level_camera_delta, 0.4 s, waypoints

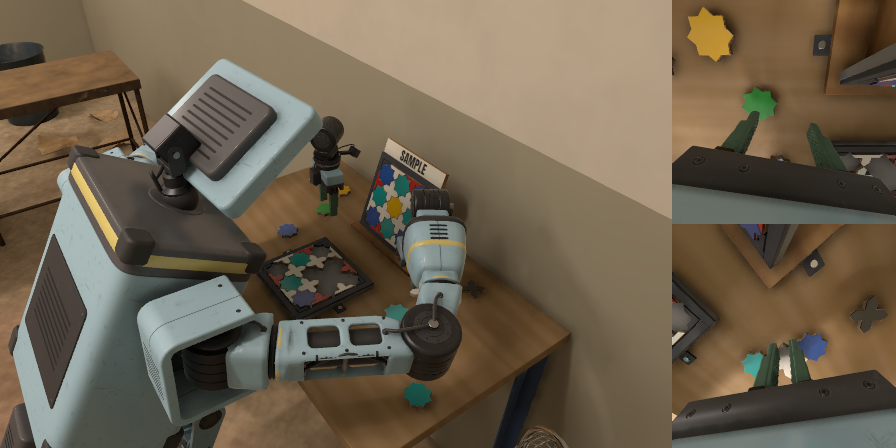R 186 824 870, 0 100 1, 99 0 15, 15. L -23 825 1177, 0 100 0, 36 0 -93, 67. Base. Camera 878, 0 60 80, 100 0 0

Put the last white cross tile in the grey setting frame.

R409501535500563501495 L483500598500511500500
